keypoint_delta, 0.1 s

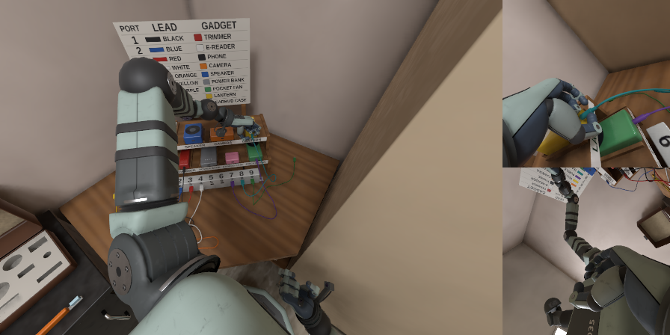R 110 452 63, 7 -99 10, -88 -1 48, 14, tips 15 21 91, 14 58 92, 6 36 62, -9 34 55. L 4 456 545, 34 94 -3, -89 31 -34, 9, tips 15 -24 90, 15 -55 91, 5 -37 62, -8 -33 58. Base. Head 40 49. Camera 1463, 0 76 65, 100 0 0

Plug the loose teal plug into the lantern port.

R500500500505500498497500503t501499500i500499500m500500500r500500499 L506475490472503489482508492t500501500i500500500m500500500r500500502 B500500500 E499500
